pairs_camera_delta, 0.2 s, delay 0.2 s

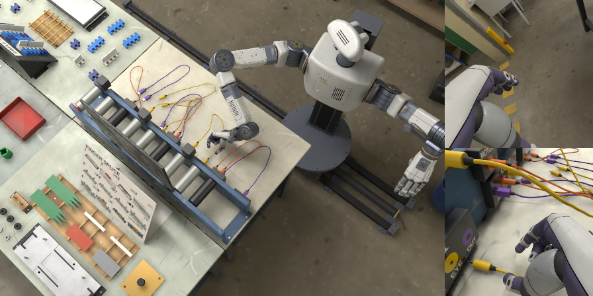R -44 5 1982, -38 71 58, -73 -62 28, 19, tips 15 23 124, 15 71 126, 6 43 74, -10 40 66, -22 39 60. L 651 106 1515, 3 38 93, 52 -80 31, 96, tips 15 12 123, 21 -106 124, 4 -106 125, -13 -107 122, -28 -104 102. Base. Camera 1880, -3 -38 -93

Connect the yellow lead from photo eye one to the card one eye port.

R: position x=-28 y=+37 z=-2 rotation rx=-0.1 ry=-0.2 rz=-0.4 grip=+1 thumb thumb_x=+0 thumb_y=+0 thumb_z=+0 index index_x=+0 index_y=-1 index_z=+0 middle middle_x=+0 middle_y=+0 middle_z=+0 ring ring_x=+0 ring_y=+0 ring_z=+0 little little_x=+0 little_y=+0 little_z=+0 | L: position x=+0 y=+0 z=+0 | base forward=+0 left=+0 turn_left=+0.0
